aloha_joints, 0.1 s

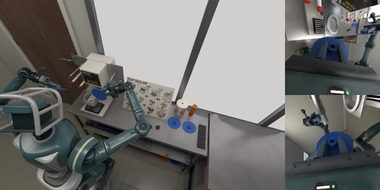R joints 88 39 -77 86 -23 75 24, 427 -30 316, -44 86 -27, 3 -29 -96, 31. L joints -20 81 54 123 -54 80 36, 345 287 308, 35 -67 -66, -14 -73 66, 29. Torso joints 341. Base. Camera -54 -555 1077, 59 25 -76, 42 -91 3
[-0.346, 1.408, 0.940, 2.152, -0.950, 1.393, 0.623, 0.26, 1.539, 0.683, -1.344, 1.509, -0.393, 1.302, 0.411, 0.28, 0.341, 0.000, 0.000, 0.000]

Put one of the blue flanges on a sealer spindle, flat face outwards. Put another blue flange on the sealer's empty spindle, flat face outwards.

[-0.347, 1.410, 0.936, 2.144, -0.941, 1.393, 0.616, 0.00, 1.540, 0.669, -1.344, 1.479, -0.393, 1.317, 0.405, 0.00, 0.341, 0.000, 0.000, 0.000]
